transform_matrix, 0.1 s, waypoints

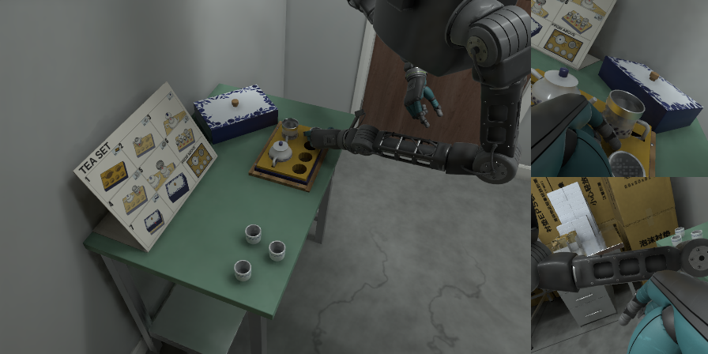R -68 66 172, -27 75 -61, 94 34 0, 39, tips 15 10 124, 15 84 126, 6 44 74, -10 40 66. L 218 -140 52, -21 -80 -55, -97 25 1, 35, tips 15 -12 125, 16 -82 125, 6 -43 74, -10 -40 66. Base. Camera 810 802 970, -27 -64 -72, -92 40 0
right matrix: -0.205 0.940 -0.273 -0.068 0.570 0.341 0.748 0.066 0.796 -0.002 -0.605 0.172; gripper: 0.039; thumb: 0.015 0.010 0.124; index: 0.015 0.084 0.126; middle: 0.006 0.044 0.074; ring: -0.010 0.040 0.066
left matrix: -0.128 -0.968 -0.215 0.218 -0.539 0.249 -0.804 -0.140 0.832 0.013 -0.554 0.052; gripper: 0.035; thumb: 0.015 -0.012 0.125; index: 0.016 -0.082 0.125; middle: 0.006 -0.043 0.074; ring: -0.010 -0.040 0.066
base: 0.000 0.000 0.000

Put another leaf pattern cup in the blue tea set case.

right matrix: -0.205 0.940 -0.273 -0.067 0.570 0.341 0.748 0.065 0.796 -0.002 -0.605 0.172; ring: -0.010 0.040 0.065
left matrix: -0.142 -0.966 -0.215 0.230 -0.541 0.257 -0.800 -0.113 0.829 0.003 -0.560 0.062; gripper: 0.042; thumb: 0.015 -0.007 0.125; index: 0.016 -0.087 0.125; ring: -0.010 -0.040 0.065
